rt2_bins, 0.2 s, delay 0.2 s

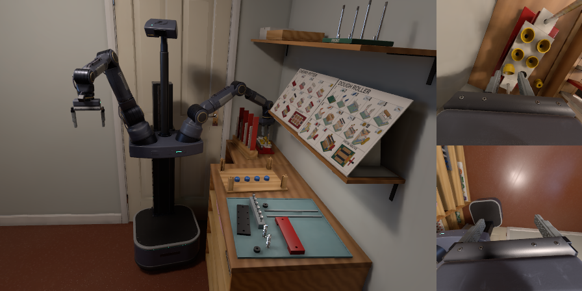R 363 -398 350, 0 0 -100, 0 -100 0, 110. L -56 774 108, 9 2 -100, 21 -98 0, 37. Base. Camera 1715 -202 772, -88 30 -37, 29 95 7

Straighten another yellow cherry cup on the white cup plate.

0 128 128 128 128 128 128 0 128 128 120 128 128 128 169 128 128 128
